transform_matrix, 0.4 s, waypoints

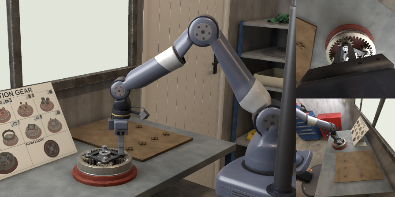R 494 253 87, 0 0 -100, -67 75 0, 16. Base. Camera -532 1415 673, 60 -76 -25, -78 -62 2
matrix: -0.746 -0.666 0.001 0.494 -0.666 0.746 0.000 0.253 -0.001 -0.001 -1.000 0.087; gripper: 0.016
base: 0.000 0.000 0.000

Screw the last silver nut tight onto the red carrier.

matrix: -0.671 -0.741 0.000 0.494 -0.741 0.671 -0.001 0.253 0.001 -0.001 -1.000 0.087; gripper: 0.027
